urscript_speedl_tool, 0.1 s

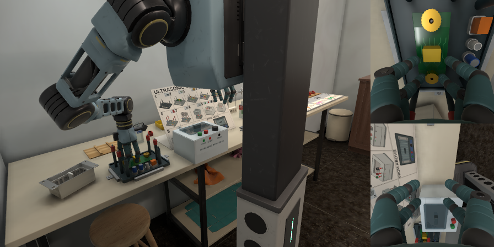R 161 252 1048, 0 100 0, 59 0 -80, 40, tips 18 -28 131, 19 29 131, -19 28 131, -19 -28 131. L -250 413 812, -1 100 0, 58 0 -81, 40, tips 18 28 131, 19 -28 131, -19 -19 134, -19 18 133. Base. Camera 453, -2 32 95, 100 7 0

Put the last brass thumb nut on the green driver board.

speedl(in_tool([0.000, 0.000, 0.000, 0.00, 0.00, 0.00]), a=5) # right
rq_move(164) # right
set_thumb([0.000, 0.000, 0.000]) # right
set_index([0.000, 0.000, 0.000]) # right
set_middle([0.000, 0.000, 0.000]) # right
set_ring([0.000, 0.000, 0.000]) # right
speedl(in_tool([0.000, 0.000, 0.000, 0.00, 0.00, 0.00]), a=5) # left
rq_move(163) # left
set_thumb([0.000, 0.000, 0.000]) # left
set_index([0.000, 0.000, 0.000]) # left
set_middle([0.000, 0.000, 0.000]) # left
set_ring([0.000, 0.000, 0.000]) # left
set_base([0.000, 0.000, 0.00])
